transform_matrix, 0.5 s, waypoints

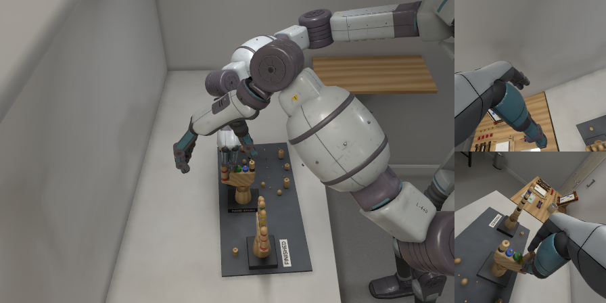R 746 -122 217, 1 1 -100, 16 99 1, 11, tips 22 36 153, 23 80 155, 9 55 90. L 804 205 570, 0 0 -100, -100 0 0, 119, tips 22 14 152, 30 -130 154, 6 -130 154. Base. Camera 841 861 1215, -6 -72 -69, -99 14 -5
right matrix: -0.987 0.160 0.010 0.746 0.160 0.987 0.007 -0.122 -0.009 0.009 -1.000 0.217; gripper: 0.011; thumb: 0.022 0.036 0.153; index: 0.023 0.080 0.155; middle: 0.009 0.055 0.090
left matrix: -0.002 -1.000 0.003 0.804 -1.000 0.002 0.004 0.205 -0.004 -0.003 -1.000 0.570; gripper: 0.119; thumb: 0.022 0.014 0.152; index: 0.030 -0.130 0.154; middle: 0.006 -0.130 0.154
base: 0.000 0.000 0.000

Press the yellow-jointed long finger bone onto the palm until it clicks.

right matrix: -0.987 0.160 0.016 0.745 0.160 0.986 0.043 -0.128 -0.009 0.045 -0.999 0.250; middle: 0.009 0.054 0.092
